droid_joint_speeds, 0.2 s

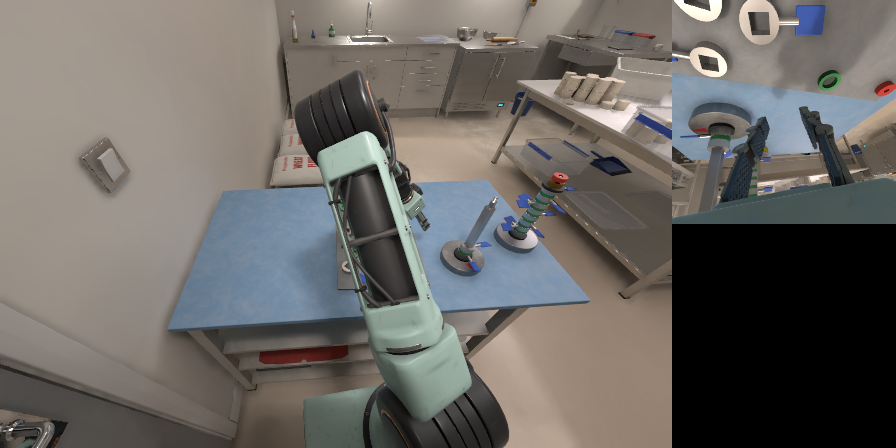R joints -20 45 -40 106 -11 19 70, 562 -242 93, 21 -54 -82, 92 38 -1, 54. Torso joints 341. Base. Camera 1 123 680, 70 -10 -71, -15 -99 0

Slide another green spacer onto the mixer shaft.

[0.06, 0.26, 0.25, -0.51, 0.06, 0.10, -0.10, 0.61, 0.000, 0.000, 0.000, 0.00]
